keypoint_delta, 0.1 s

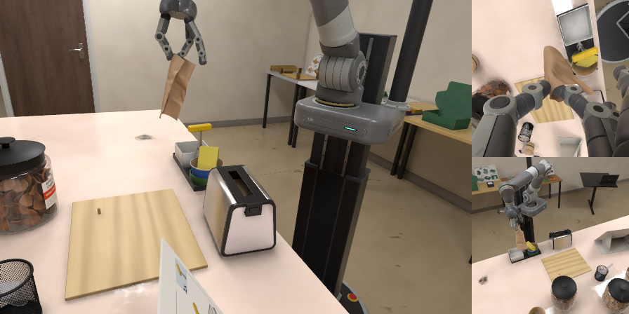R -192 119 1086, -11 99 -8, 99 11 2, 0, tips 0 -11 177, 30 95 176, 0 10 179, -30 94 176. Base. Camera 527, 2 40 92, 100 -6 0

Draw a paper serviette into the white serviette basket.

R516524545499500506499500502t500514494i500500500m500481492r500500500 B500500500
